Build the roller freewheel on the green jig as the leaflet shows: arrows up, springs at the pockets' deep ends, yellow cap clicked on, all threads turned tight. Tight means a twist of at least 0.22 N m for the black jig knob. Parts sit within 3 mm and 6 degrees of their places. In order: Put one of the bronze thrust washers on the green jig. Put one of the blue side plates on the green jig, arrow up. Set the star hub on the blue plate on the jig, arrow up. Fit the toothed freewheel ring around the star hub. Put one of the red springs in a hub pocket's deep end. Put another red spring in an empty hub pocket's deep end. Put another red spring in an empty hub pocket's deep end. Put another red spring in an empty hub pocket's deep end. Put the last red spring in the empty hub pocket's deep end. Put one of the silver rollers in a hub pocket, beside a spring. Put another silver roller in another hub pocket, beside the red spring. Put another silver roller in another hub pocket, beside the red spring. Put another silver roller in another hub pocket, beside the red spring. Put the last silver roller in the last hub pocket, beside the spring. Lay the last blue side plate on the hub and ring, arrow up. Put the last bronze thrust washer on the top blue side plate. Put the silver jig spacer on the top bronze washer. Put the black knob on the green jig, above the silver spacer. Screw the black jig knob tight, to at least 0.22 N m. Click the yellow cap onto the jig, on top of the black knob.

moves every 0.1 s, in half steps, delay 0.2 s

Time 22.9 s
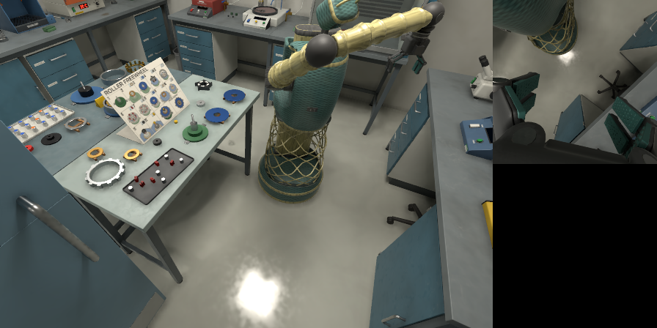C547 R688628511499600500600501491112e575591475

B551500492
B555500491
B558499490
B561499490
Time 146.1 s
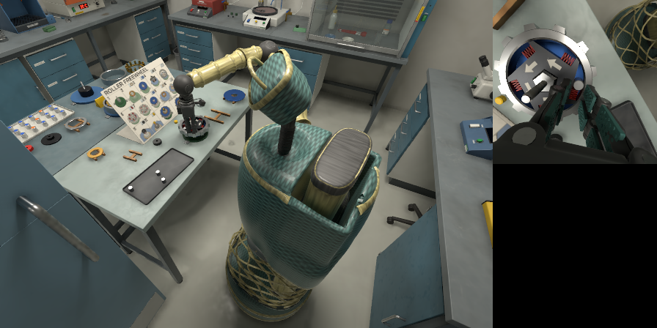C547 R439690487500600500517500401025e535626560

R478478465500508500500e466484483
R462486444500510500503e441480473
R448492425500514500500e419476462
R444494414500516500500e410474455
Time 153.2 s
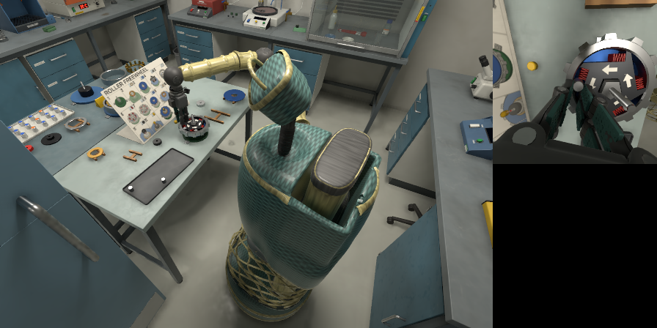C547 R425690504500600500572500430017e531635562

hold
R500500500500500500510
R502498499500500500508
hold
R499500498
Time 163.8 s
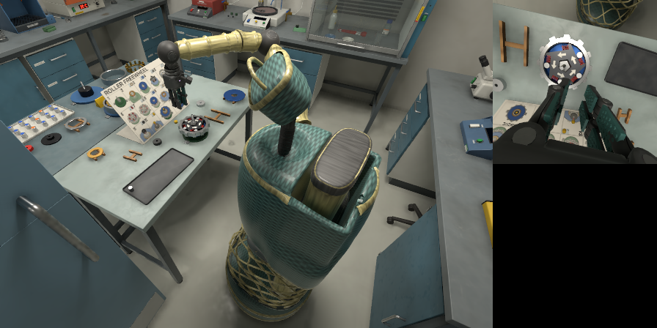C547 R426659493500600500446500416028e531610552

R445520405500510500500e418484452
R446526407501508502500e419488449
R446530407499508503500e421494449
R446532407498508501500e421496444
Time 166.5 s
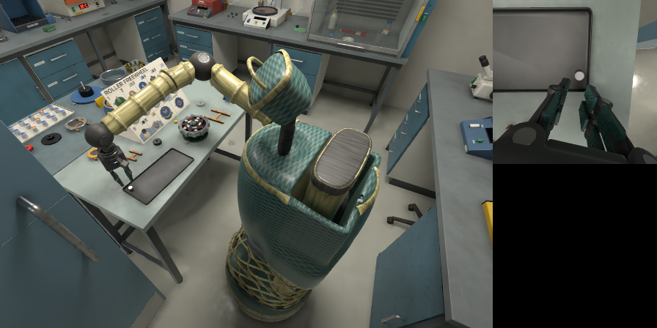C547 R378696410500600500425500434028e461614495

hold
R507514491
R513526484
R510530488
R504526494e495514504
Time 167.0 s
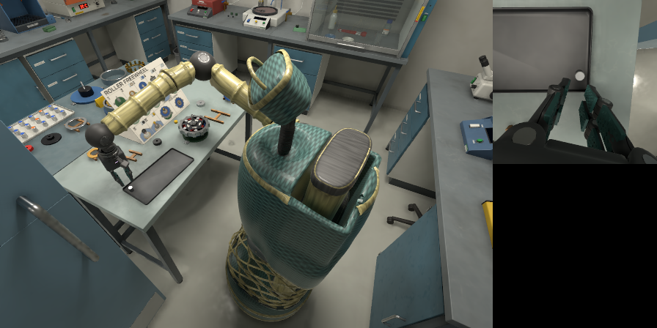C547 R379697410500600500425500434028e461614495

R504516499
hold
hold
R500498500500500500482
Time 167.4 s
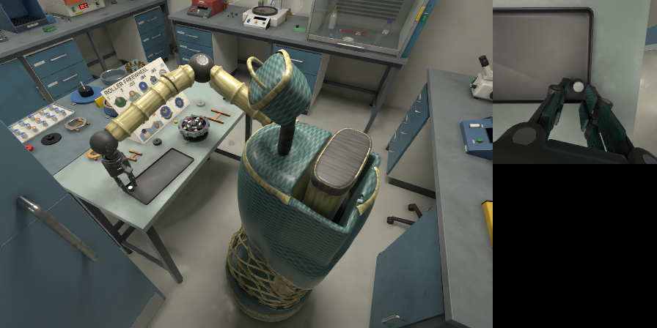C547 R381702408500600500425500434028e460616495

hold
R500500500
hold
hold
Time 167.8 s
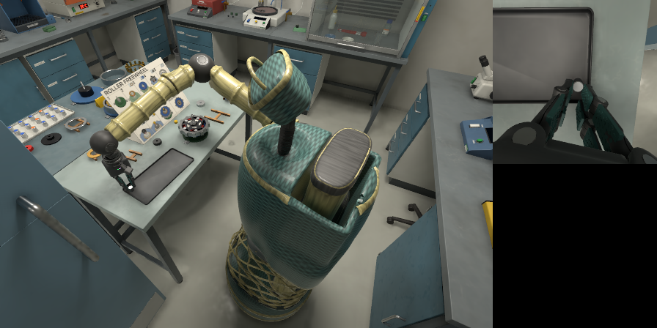C547 R381702408500600500425500434017e460616495

hold
R500480500
R503458503500502500500
R515436518500508500500e528468517
R529428536500514500500e541462534
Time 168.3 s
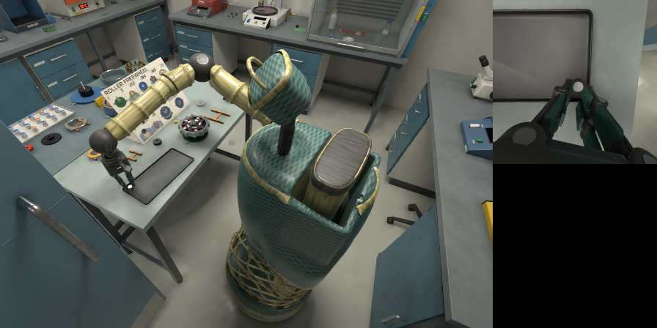C547 R381699408500600500425500434017e460615495

R541430557498516501500e556458552
R552440570500518500500e566460563
R559452578499520498500e572464565
R561458582499520498500e576468565
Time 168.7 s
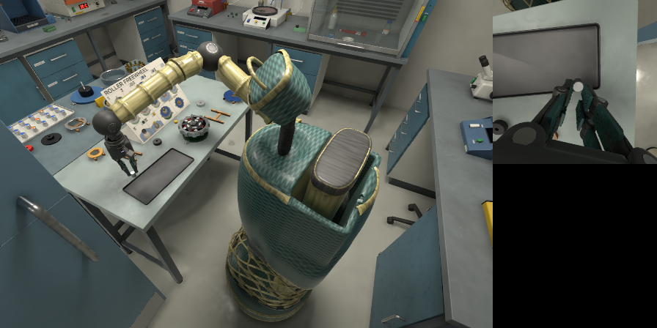C547 R388685418499600500418499442017e469607502

R562462584499518498500e578474565
R564466585502518499500e582478563
R565468587502520499500e584480562
R564472585501520497500e585486560
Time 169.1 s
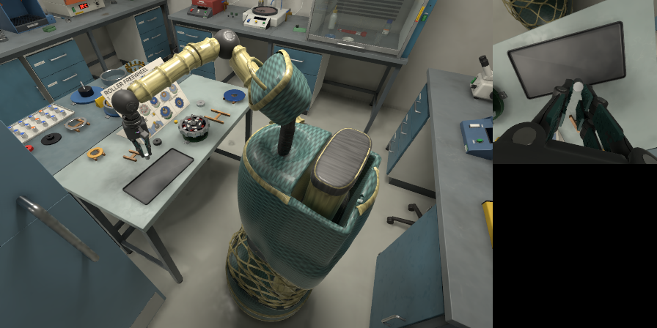C547 R401676435499600500411499455017e485600516

R563474587499518498500e588488557
R563476587499518498500e589494554
R565476587501518497500e592496551
R565480587501518497500e593500548
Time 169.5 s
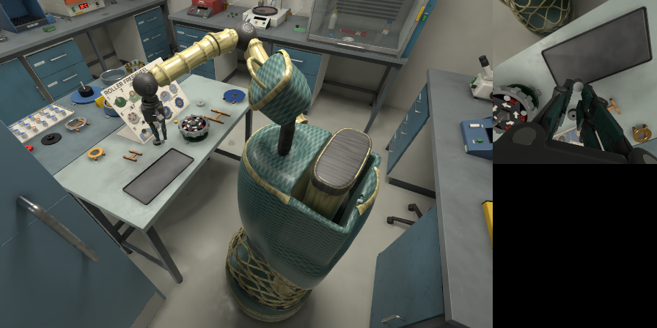C547 R415670454499600500405499468017e505596530

R565482587500520500500e595504547
R566484589500520500500e596508545
R566490589501520497500e595514541
R566496589501520497500e594520539
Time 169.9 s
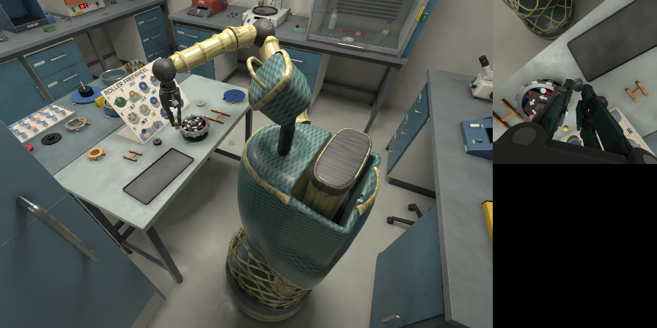C547 R429665473499600499402499482017e525596541

R563506587502522499500e593526537
R563518587502522499500e590530534
R558538581499522498500e582536531
R549554567499522498500e566540528
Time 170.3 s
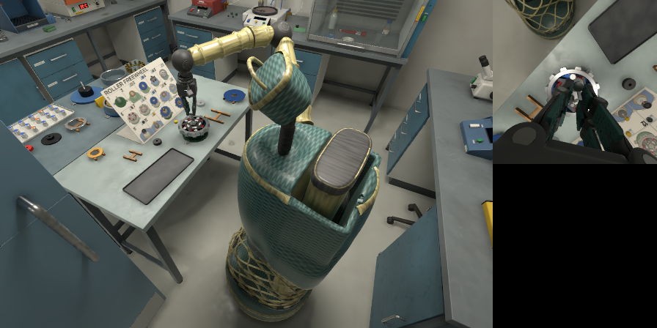C547 R443666492499600500400499497017e546601550

R532566546502518499500e541536523
R517566523502512499500e515528516
R507554506502508499500e502520510
R501536502
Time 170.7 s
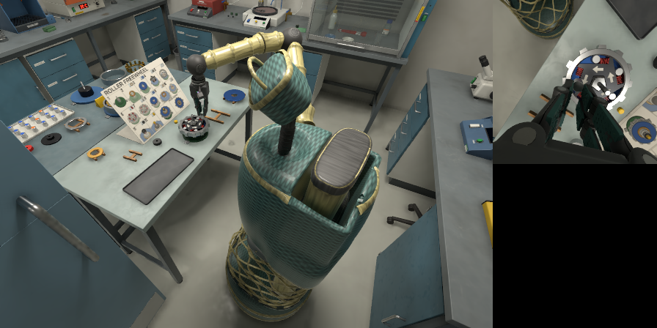C547 R452678505500600500401500512017e561609556

R500516500
hold
hold
R499500498
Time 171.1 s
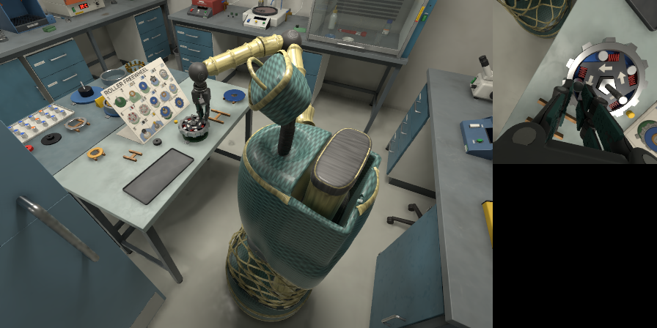C547 R453684506500600500401500514017e561612558

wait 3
R499500498
hold
R499498498
R499498498
hold
R500504500
R498508501
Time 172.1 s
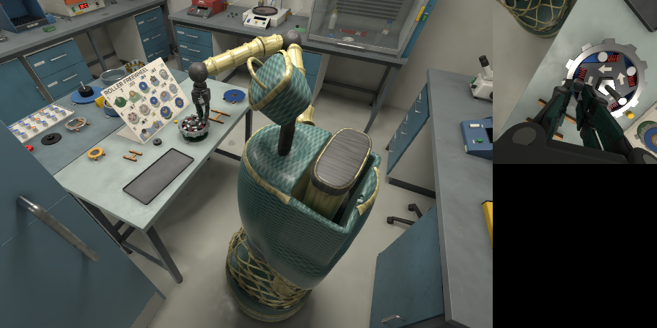C547 R453685505500600500401500514017e561612557

R498512501
R498516501
R500518500
R500518500
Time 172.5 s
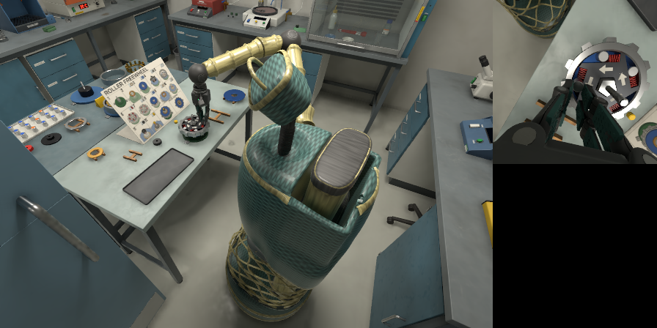C547 R453687505500600500401500514017e560613558

R500514500
hold
hold
hold
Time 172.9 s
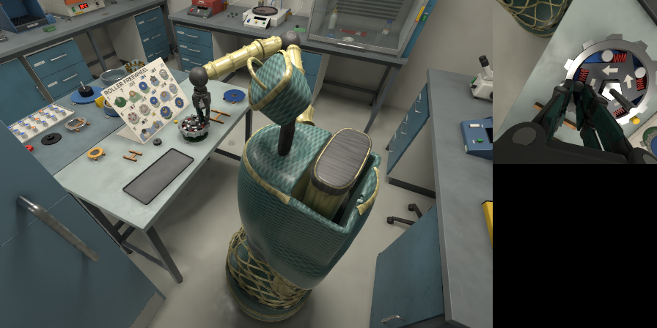C547 R453690506500600500401500514017e560613558

R499500498500500500510
R499500498500500500508
hold
hold
R500492500
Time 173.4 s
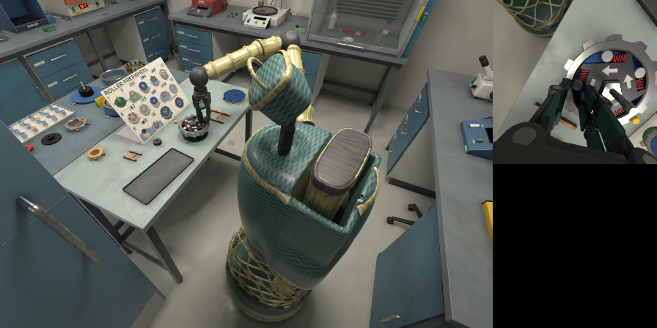C547 R453690505500600500401500514025e560613558

R500476500e502498499
R499452498e507490495
R500430500e511478489
R501416497e512472487
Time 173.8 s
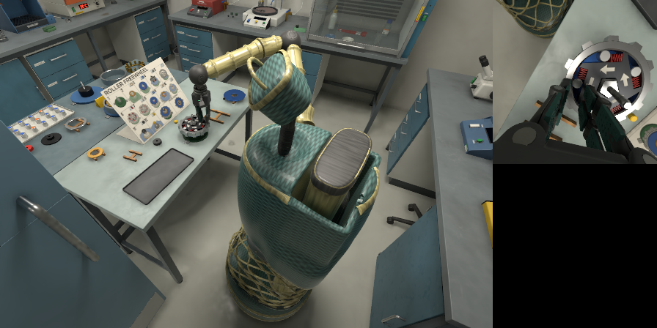C547 R453686506500600500401500514025e560613558

R499410498e511470485
R500416500e509472484
R500428500e506476487
R501446497
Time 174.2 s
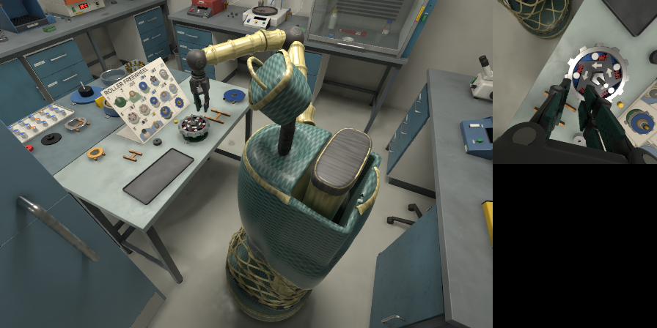C547 R453668506500600500401500514025e563608555

R499462498
R499480498
R500492500
hold
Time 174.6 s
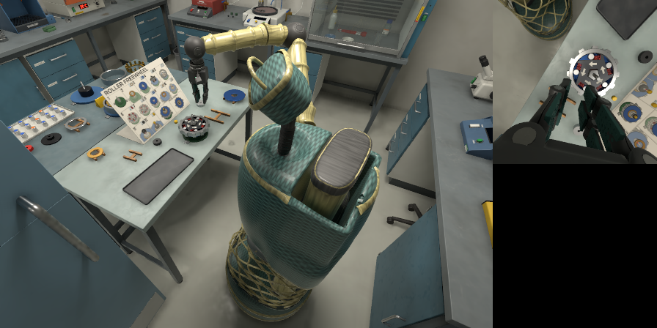C547 R453658505500600500401500514025e564603553

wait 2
R498500501
R497506503501496497500
R495518508505490496500e489492493
R493530515510484492500e485482489
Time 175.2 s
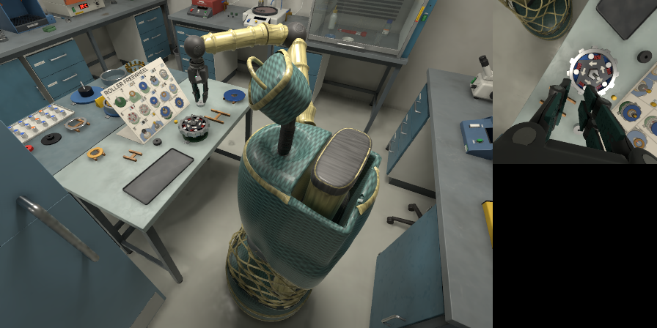C547 R453657506500600500401500514025e564603553

R494540524515478488500e477474483
R495548532516472485500e471470479
R497556542518468480500e466464472
R500558551521464477500e464458467
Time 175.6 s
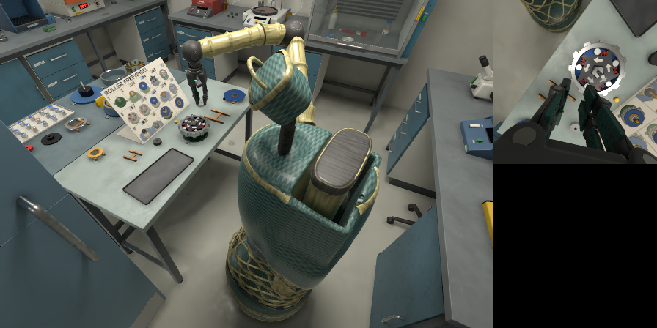C547 R452663509505600507400505503025e560599550

R507558559522460473500e462454461
R515554567522458468500e460452457
R523546577521458466500e461452455
R529538581520460462500e465450451
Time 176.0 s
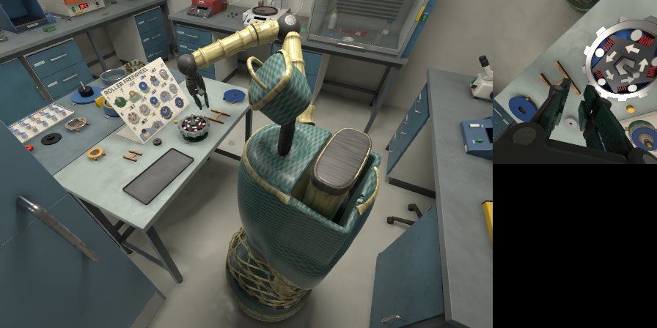C547 R452676520518595524405524478025e553591544

R536526583519462461500e466452449
R537516582517466461500e468456450
R540506579514470463500e472460453
R540498572512474463500e475464456
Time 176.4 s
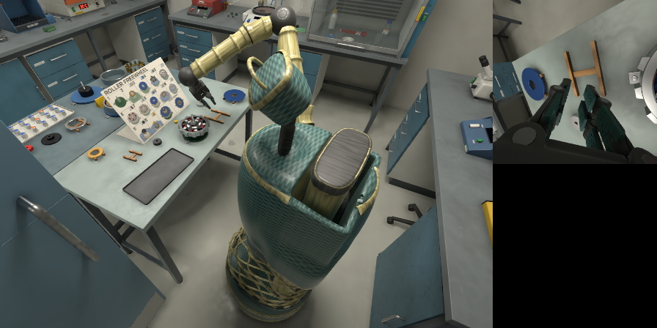C547 R458685538533584544426552457025e545581534

R538492561511478468500e479470461
R531490548507484474500e483476466
R524490534505490479500e486482475
R515492522504494488500e492490484
